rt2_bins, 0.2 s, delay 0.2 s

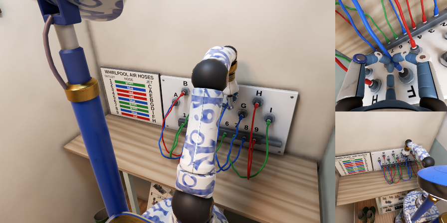R 588 62 1149, 16 -2 -99, 85 51 13, 5, tips 0 -10 133, 12 5 133, -8 3 133. Base. Camera -292 -167 1655, 73 46 -50, 49 -87 -7

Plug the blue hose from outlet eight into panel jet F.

0 134 128 128 128 128 128 255 128 128 128 128 128 128 128 128 128 128 128 128
